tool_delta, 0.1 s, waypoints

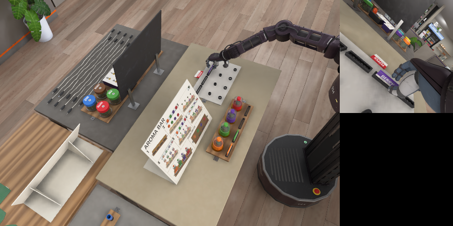R 166 1161 1090, -12 99 7, -87 -13 48, 21, tips 12 23 105, 20 56 105, 5 56 106, -8 34 55, -18 32 50. Base. Camera 1201, -7 83 55, 100 8 0

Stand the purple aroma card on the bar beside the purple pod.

R500500500499500501491t500505500i500495500m500494500r500500500l501499499 B500500500
